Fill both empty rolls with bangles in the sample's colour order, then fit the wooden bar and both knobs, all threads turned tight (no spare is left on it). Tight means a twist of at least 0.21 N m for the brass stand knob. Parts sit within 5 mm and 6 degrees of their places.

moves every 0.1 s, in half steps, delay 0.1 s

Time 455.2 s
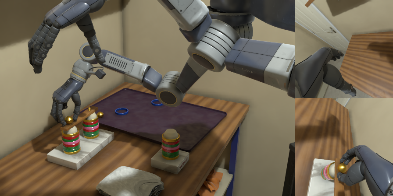C523 R428642535500600501428501431029t515525624i524569626m506569625r490541564l478539558e516614533 L459554421500600500595500530096t515512623i521394624m504394625r487393622l472396602e533556452

R504494498498458500500t500504500m500496500
R504496498498480500500t500503500i500499500m500501500
R504498499500492500500t501508498i499497499m500499499r500500498l501500498
Rt501513496i499495498m500496498r500500497
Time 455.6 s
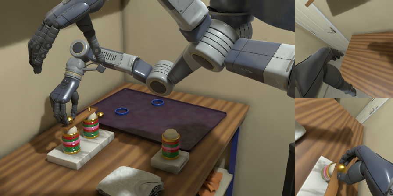C523 R428642534500600500451500413024t515526625i524565625m506566625r490540566l478539559e509606536 L459554421500600500595500530096t515512623i521394624m504394625r487393622l472396602e533556452

R502498498500504500500t501513496i499494498l501500497
R502496498500516500500t501513497i499492499m500495499r500500497
R502496498500530500500i499493499r500500497l501500498
R502498498500560500500i499493498r500500497l500500498
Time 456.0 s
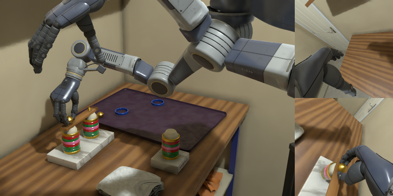C523 R428642535500600500444500417021t515528624i524564625m506564624r490540563l479539556e510607536 L459554421500600500595500530096t515512623i521394624m504394625r487393622l472396602e533556452

R502498498500592500500r500500497l500500498
R504498498500606500500l500500498
R502498498500608500500r500501497l500501498e543546456
R502498498502608500500
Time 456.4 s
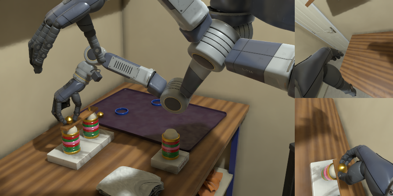C523 R428642534500600499404500471021t514528624i524564625m506564625r490540559l479540554e520618529 L459554421500600500595500530096t515512623i521394624m504394625r487393622l472396602e533556452

R502498498502608500500
R502498498502608500500t503513496r500501498l500501498
R502498498502608500500
R502498498502608500500e453486480
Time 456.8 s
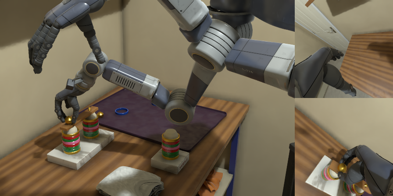C523 R428642534500600499414501550021t514528624i524564625m506565625r490541557l478541552e522624519 L459554421500600500595500530096t515512623i521394624m504394625r487393622l472396602e533556452

R502498498502608500500m499495498r500502499l500501500
R502496498502608498500
R502496498500608498500
R502496500500608498500
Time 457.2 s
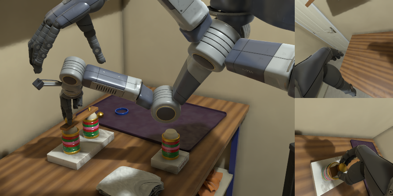C523 R428642535500600499478501598021t515528624i524564625m506564625r490543556l478542551e510619514 L459554421500600500595500530096t515512623i521394624m504394625r487393622l472396602e533556452

R504496498502602498500
R504496498502578498500
R504496498500550498500
R504496498500524498500
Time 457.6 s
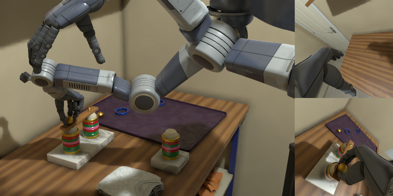C523 R427642535500600500543500590020t515528624i524564625m505564625r490543556l478542551e494608508 L459554421500600500595500530096t515512623i521394624m504394625r487393622l472396602e533556452

hold
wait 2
R504496498
hold
R505496495
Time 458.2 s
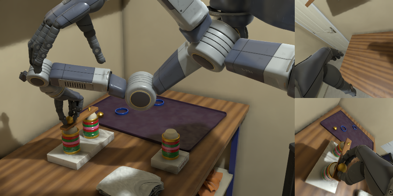C523 R427642535501600500548500587020t515529624i524564625m505564625r490543556l478542551e491605507 L459554421500600500595500530096t515512623i521394624m504394625r487393622l472396602e533556452

hold
hold
R504496498500498500500t501509498i499494498m500496498
R506496497500494500500t500503500i500498500m500499500
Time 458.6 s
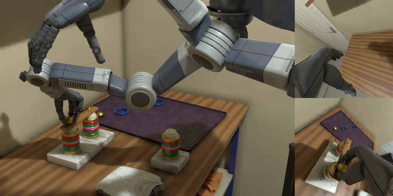C523 R428642535501600500548500588020t516529624i524564625m505564625r490543556l478542551e492605507 L459554421500600500595500530096t515512623i521394624m504394625r487393622l472396602e533556452

R506496497500486500500t500499500i500501500m500501500
R504496498500472500500t500498500i500502500m500502500e518518514
R504498498498440502500m500502500
R502498500498408502500
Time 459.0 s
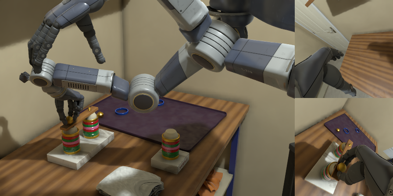C523 R428642534501600500537500593024t516527624i524567625m505566625r490543556l478542551e494608508 L459554421500600500595500530096t515512623i521394624m504394625r487393622l472396602e533556452

R504498499500394500500
R504498498500392500500
R504500498500392500500e574536529
R502500498500392500500
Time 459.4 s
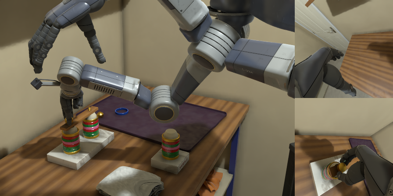C523 R428642534501600499463501593026t516526624i524567625m505567625r490543556l478542551e511620514 L459554421500600500595500530096t515512623i521394624m504394625r487393622l472396602e533556452

R502498500500392500500
R504498499500392502500
R504498499498394502500
R502498500498394500500e500478548
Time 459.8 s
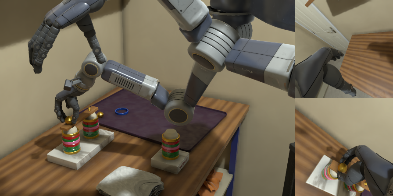C523 R428642534501600500407501536026t516526624i524567625m505568625r490543556l478542551e522624520 L459554421500600500595500530096t515512623i521394624m504394625r487393622l472396602e533556452

R502498500498392500500
R502498502498392500500i500501500r500499501l500499501
R502498502498392500500
R502496500498396500500t499499500i500496500m501497500r500497510l501497508
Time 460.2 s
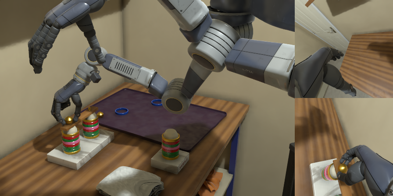C523 R428642534501600501410501456026t516526624i524567625m505567625r490543556l478542551e519617530 L459554421500600500595500530096t515512623i521394624m504394625r487393622l472396602e533556452

R504494498498424500500t499503500i500498500m501499500r500498509
R504496498498458500500t500508498i499497499m500498499r500499505l501499504
R504498498500480500500t500513497i499496498m500497498r500501498l500501498
R504496498500492500500t500514497m500496499r500500497l501501497
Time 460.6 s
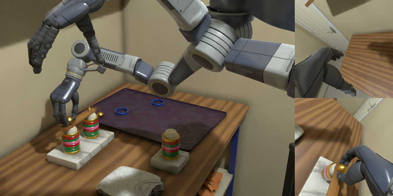C523 R428642534500600500448500414024t516526624i524565625m506565625r490540565l479539558e509606536 L459554421500600500595500530096t515512623i521394624m504394625r487393622l472396602e533556452

R502496498500500500500t500513497i499496499m500496499r500500497
R502496498500506500500m500495499r500500497l501501498
R501496496500514500500i499495499m500495498l500500498
R501496496500528500500r500500497l500500498
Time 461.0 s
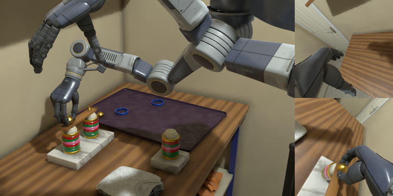C523 R428642535500600500450500413021t516528624i523564624m506565625r490540561l479540555e509606536 L459554421500600500595500530096t515512623i521394624m504394625r487393622l472396602e533556452

R502498498500562500500i500496499l500500498
R502498498502594500500r499501498l500501498
R502498498502606500500e555556461
R502498498500610500500t501514496i499496499m500494498r500501499l500501499
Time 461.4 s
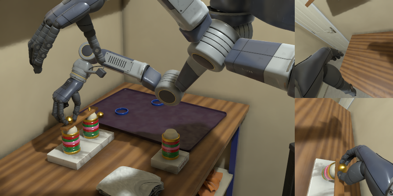C523 R428642534501600500418501443021t515528624i524563624m506565624r490541558l479541552e517615532 L459554421500600500595500530096t515512623i521394624m504394625r487393622l472396602e533556452

R502498500500610502500
R502498500500610502500t503513497m499493498r500501499l500501499
R502496500500610500500
R502498500502610500500
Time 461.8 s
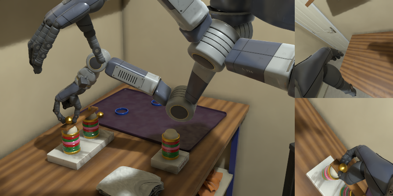C523 R428642534500600499402501521020t515529624i523563625m506566625r490542557l478542551e523623522 L459554420500600500595500530096t515512623i521394624m504394625r487393622l472396602e533556452

R502498500502610500500e453488480
R504496499502610500500
R504498501502610500500
R504498499502610500500t500511497i499493499r500501499
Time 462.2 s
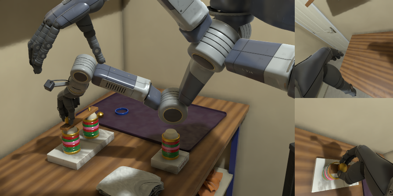C523 R428642534500600499449501586020t516530624i524564625m506566625r490542556l478542551e514621516 L459554421500600500595500530096t515512623i521394624m504394625r487393622l472396602e533556452

R506496499502610500500
R506496499500602500500
R506496497500576498500
R506496497500548498500
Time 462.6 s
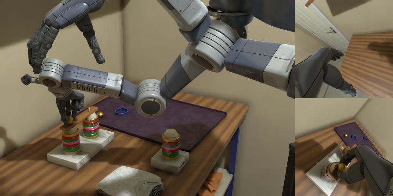C523 R427642534499600500528500596020t517529624i524564625m506565625r490543556l478542551e497610509 L458554421500600500595500530096t515512623i521394624m504394625r487393622l472396602e533556452

R508498497500524500500
hold
hold
R506498497
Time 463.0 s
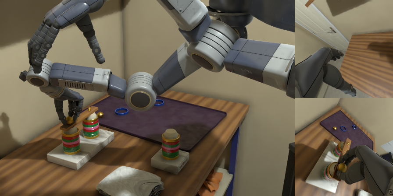C523 R427642534500600500549500587020t517529624i524564626m506565625r490543556l478542551e492605507 L459554421500600500595500530096t515512623i521394624m504394625r487393622l472396602e533556452

Rt498509497i499495498m500495498
R506498497500496500500t499503499i500498499m500498499
R506498497500492500500t500499500i500501500m500501500
R506498497498484500500t500498500i500502500m500502500e509508511
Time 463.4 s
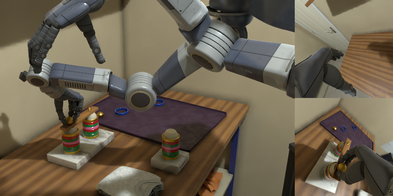C523 R428642534500600501548499588022t518529624i524565625m506565625r490543556l478542551e492605507 L459554421500600500595500530096t515512623i521394624m504394625r487393622l472396602e533556452

R504498499498470500500t500497500i499503500m500503500
R502500502498438500500
R502500500500408502500i500501500m500501500
R504498499500394502500t499499500i500501500r500498502l500499502
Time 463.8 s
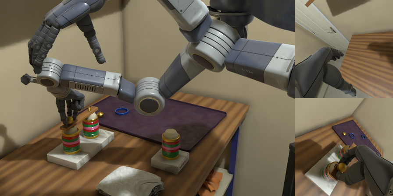C523 R428642534501600500514500599028t517526624i524568625m506568625r490543556l478542551e497611510 L459554420500600500595500530096t515512623i521394624m504394625r487393622l472396602e533556452

R504498498500392500500r500499504l500499503e579546532
R502498498500392500500t498499500m501500500r500497505l501498506
R502498498500392500500m501501500r500499506l500499503
R502498498500392502500l501498503
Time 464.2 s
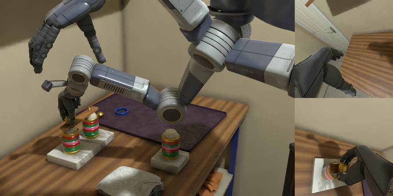C523 R428642534501600500437501577029t516525624i524569625m506568625r490540560l478540555e515622516 L459554421500600500595500530096t515512623i521394624m504394625r487393622l472396602e533556452

R502498500498392502500r500501503l501499503
R502498502498392500500r500500502e520490542
R502498502498392500500r500500502l500500502
R502496502498392500500
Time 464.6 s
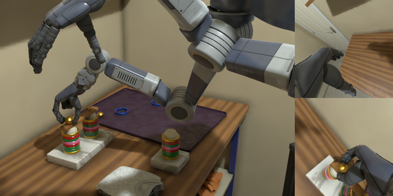C523 R428642534501600501400501506029t516525624i524569625m507569625r490540565l479539558e523623522 L459554421500600500595500530096t515512623i521394624m504394625r487393622l472396602e533556452

R502496500498392502500
R502496500498392500500
R502496500498398500500t499503500i500496500m500497500
R502494498496426501500t499504500i500495500m500496500
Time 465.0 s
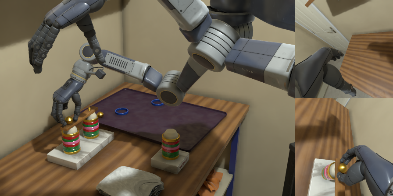C523 R428642534501600501428501431029t515525624i524569625m507569625r490540566l479539559e517614533 L459554421500600500595500530096t515512623i521394624m504394625r487393622l472396602e533556452

R504496498498458500500t500504500i500495500m500496500
R504496498500480500500t500501500i500499500m500501500
R504496498500492500500t500506498i500499499m500499499r500500499
R502498498t500511497i499496498m499497498r500500497l500500497
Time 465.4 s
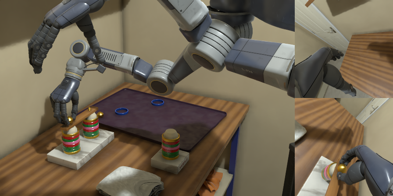C523 R428642534500600500451500413024t516526625i524564625m507566625r490540565l479539559e509606537 L459554421500600500595500530096t515512623i521394624m504394625r487393622l472396602e533556452

R502498500500506500500t501514496i499495498m499495498l501500497
R502496498500516500500r500500497
R502496498500528502500i499495499m500495499r500500497l501501498
R502498498500560502500l501501498
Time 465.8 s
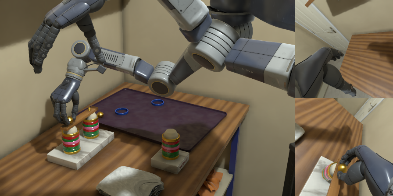C523 R428642534501600500445500417021t516528624i523563624m506565624r490540562l479539556e510607536 L459554421500600500595500530096t515512623i521394624m504394625r487393622l472396602e533556452

R500498498500594500500r500500497l500500498e557556474
R502498498500606500500r500500497l500500498
R502498500502608500500
R502498500502608500500t500512497r499501498l500501498
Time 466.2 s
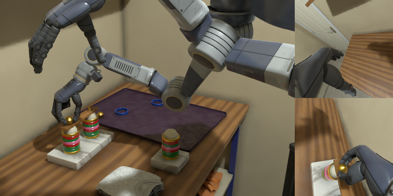C523 R428642534501600500404500471020t515529624i523563625m506565625r491540559l479540553e521618531 L459554421500600500595500530096t515512623i521394624m504394625r487393622l472396602e533556452

R502498500500608500500
R502498500500608500500
R504498499502608500500r500501499l500501499
R504498501502608500500e453488478
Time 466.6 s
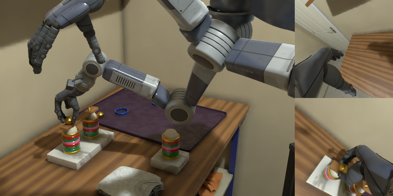C523 R428642534500600499413501550020t514529624i523563625m506566625r490541557l479541552e523624520 L459554421500600500595500530096t515512623i521394624m504394625r487393622l472396602e533556452

R504498501500608500500
R506498501500610498500t501510497r500501499
R506498499502610498500
R506496499502608498500e414442473
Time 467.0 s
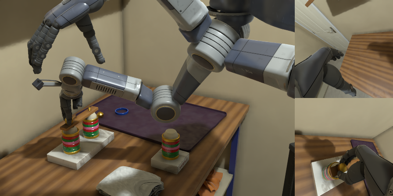C523 R427642534500600499478501598021t516529624i523564625m506566625r490542556l478542551e510619515 L459554421500600500595500530096t515512623i521394624m504394625r487393622l472396602e533556452

R506496499500602500500
R508496497500578500500
R508496497500548498500
R508496497498524498500
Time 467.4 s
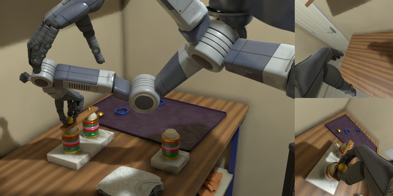C523 R427642535500600501543499590021t516529624i523564625m506565625r490542556l478542551e494608509 L458554421500600500595500530096t515512623i521394624m504394625r487393622l472396602e533556452

hold
hold
R506498497498496500500t499508498i499495498m500496498r500501500
R505498495498494500500t500503500i500498500m500499500r500501500
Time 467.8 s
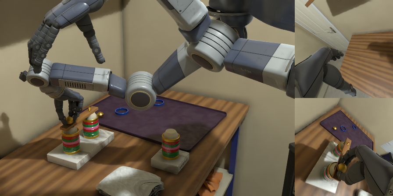C523 R427642535500600500549500587021t516529624i523564625m506565625r490542556l478542551e492605508 L459554421500600500595500530096t515512623i521394624m504394625r487393622l472396602e533556452

R505498495500484500500t500499500i500501500m500501500r500499500
R506498497500470500500t500498500i500502500m500502500r500499500
R504500499498438500500
R502500500498406500500
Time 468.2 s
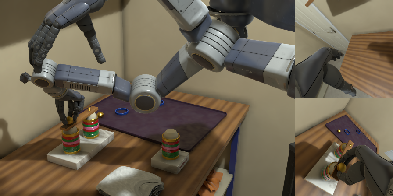C523 R428642534500600501532499595025t517527624i524567625m506567625r490542556l478542551e494608509 L459554421500600500595500530096t515512623i521394624m504394625r487393622l472396602e533556452

R502500500498394500500e579554536
R504498498500392500500
R504498498500392500500i500501500r500500501l500499501
R502498498500392500500
